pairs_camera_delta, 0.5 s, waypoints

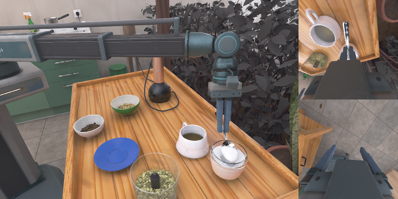R -336 374 158, 8 87 49, -73 38 -56, 80. L 219 84 571, 7 96 26, 100 -5 -8, 7. Camera 475, -8 -87 -49

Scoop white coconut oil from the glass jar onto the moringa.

R: position x=+0 y=+0 z=+0 rotation rx=+0.0 ry=+0.0 rz=-0.1 | L: position x=-2 y=-21 z=-6 rotation rx=-14.0 ry=+0.0 rz=+1.2 grip=-7
